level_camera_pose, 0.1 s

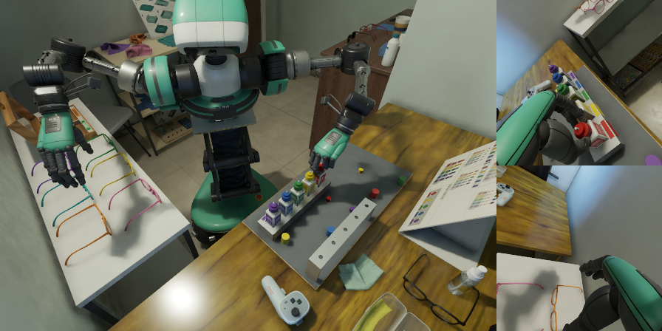R -443 429 457, 0 100 0, 22 0 -98, 96, tips 15 -12 123, 21 106 124, 4 106 125, -13 107 122, -28 104 102. L 203 587 573, 2 100 0, 80 -2 60, 19, tips 16 -29 124, 24 -64 126, 6 -63 125, -10 -42 56, -22 -42 51. Base. Camera 706, -4 70 71, 100 5 0
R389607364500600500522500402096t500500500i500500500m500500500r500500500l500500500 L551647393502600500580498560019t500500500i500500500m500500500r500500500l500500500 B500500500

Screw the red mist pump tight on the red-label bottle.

L551647393501600500599499512004t501483495i498510497m500508497r499499500l501501501
